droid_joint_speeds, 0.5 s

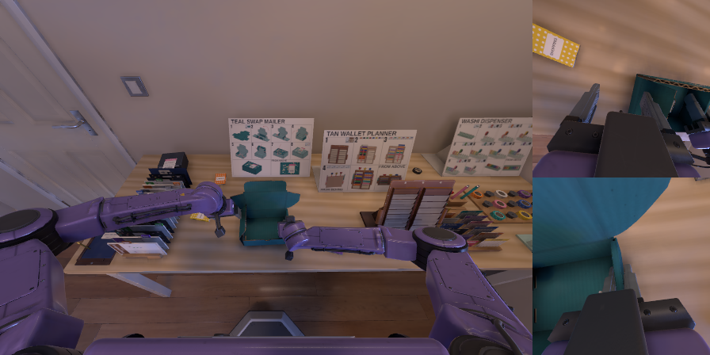R joints 60 38 81 112 -139 -84 113, 490 -89 23, 62 2 -78, 5 -100 2, 14. L joints 84 51 77 115 -93 -74 95, 485 147 95, 26 -12 -96, 5 -99 14, 75. Torso joints 800. Base. Head 0 48. Camera 128 0 714, 67 0 -74, 0 -100 0

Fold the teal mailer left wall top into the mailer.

[0.00, 0.00, 0.00, 0.00, 0.00, 0.00, 0.00, 0.89, -0.07, -0.21, -0.05, 0.06, -0.48, -0.02, 0.46, 0.20, 0.000, 0.000, 0.000, 0.000, 0.00, 0.00]
